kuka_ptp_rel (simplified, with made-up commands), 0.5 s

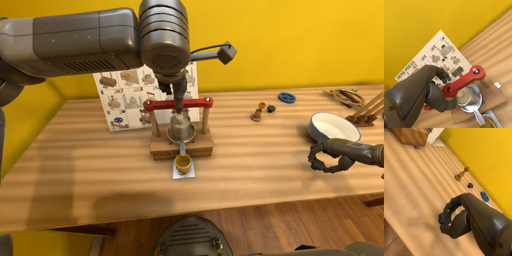R joints 116 122 -107 123 94 -62 -20, 280 -469 55, 0 1 -100, 94 35 0, 30, tips 15 21 125, 24 66 126, 6 66 126, -10 40 59, -21 40 53. L joints 115 20 -84 111 76 -98 89, 430 3 230, 0 3 -100, -100 -2 0, 52, tips 15 -13 125, 24 -80 126, 7 -80 125, -10 -40 66, -22 -40 60. Torso joints 261. Base. Head -5 45. Camera 104 -9 487, 65 -6 -76, -8 -100 0

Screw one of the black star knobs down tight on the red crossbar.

R: PTP_REL {A1 0.10, A2 -0.50, A3 3.23, A4 0.18, A5 1.46, A6 -2.68, A7 0.99}
R: GRIP(14.8)
R: SET_thumb({thumb_x -0.1, thumb_y 2.1, thumb_z -1.0})
R: SET_index({index_x -0.8, index_y -1.2, index_z -0.8})
R: SET_middle({middle_x -0.6, middle_y -1.6, middle_z -1.2})
R: SET_ring({ring_x -0.9, ring_y 0.7, ring_z -1.5})
R: SET_little({little_x -0.5, little_y 1.2, little_z -1.0})
L: GRIP(51.6)
